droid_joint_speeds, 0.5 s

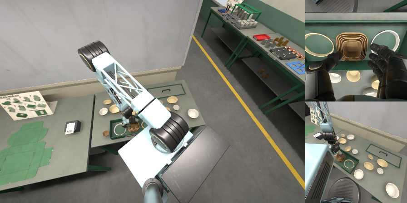R joints -6 67 0 130 -2 -18 -49, 446 49 112, 2 2 -100, 55 83 2, 79, tips 0 -53 176, 30 49 178, 0 50 178, -30 49 178. Torso joints 867. Base. Camera -9 157 1184, 40 -35 -85, -66 -75 0

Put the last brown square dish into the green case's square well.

[-0.19, -0.06, 0.11, -0.15, 0.52, 0.19, 0.46, 0.56, 0.000, 0.000, 0.000, 0.000, -0.004, 0.000, 0.000, -0.001, 0.000, 0.000, -0.005, 0.000, 0.000, 0.000, 0.000, 0.000]
